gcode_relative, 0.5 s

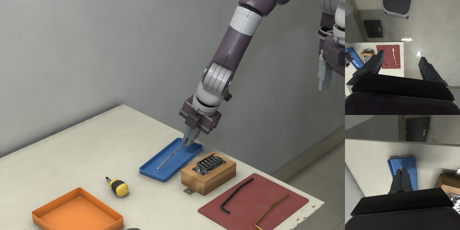R 563 -227 43, 15 -36 -92, -37 84 -39, 4. L 394 128 280, 0 0 -100, 0 100 0, 94. Camera 1310 887 849, -47 -74 -48, -84 54 -2

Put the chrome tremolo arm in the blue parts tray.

T1 G91 G1 X-0.3 Y-0.1 Z-8.3 A0.3 B-0.2 C-0.1 S18.2
